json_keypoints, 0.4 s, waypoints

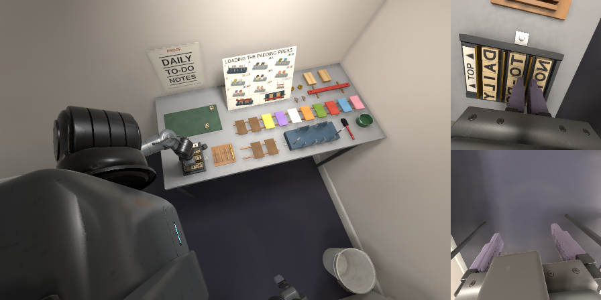R 275 -280 956, 0 0 -100, 0 -100 0, 94. L 132 379 843, 0 0 -100, -18 -98 0, 12. Base. Head 66 69. Camera 183 51 1738, 15 33 -93, 91 -41 0
{"right": {"points": [274.6, -280.5, 1075.8, 274.6, -223.4, 955.8, 274.6, -337.4, 955.8]}, "left": {"points": [131.9, 378.8, 963.3, 129.5, 363.2, 843.3, 135.2, 394.5, 843.4]}, "base": [0.0, 0.0, 0.000], "head": [1.150, 1.199]}

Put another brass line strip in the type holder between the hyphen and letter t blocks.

{"right": {"points": [274.4, -280.9, 1076.2, 274.4, -223.8, 956.3, 274.4, -337.8, 956.2]}, "left": {"points": [133.5, 378.5, 971.8, 130.2, 356.9, 851.8, 137.6, 400.2, 851.8]}}
